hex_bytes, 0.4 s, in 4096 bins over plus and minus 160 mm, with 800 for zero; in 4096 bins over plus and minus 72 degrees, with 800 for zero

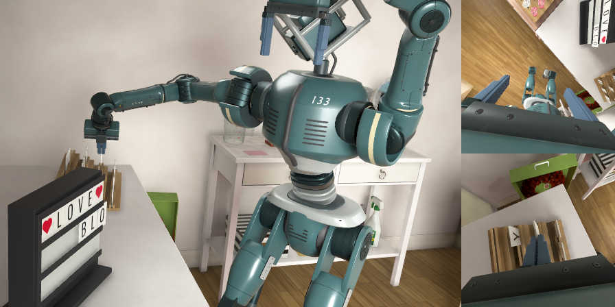R -388 531 1719, -9 87 48, 98 0 19, 2. L 127 81 1025, 0 100 0, -79 0 61, 110. Base. Camera 637, 3 28 96, 99 -11 0

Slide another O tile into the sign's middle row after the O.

6358DD454843760692FFE800800800800800800000800800800
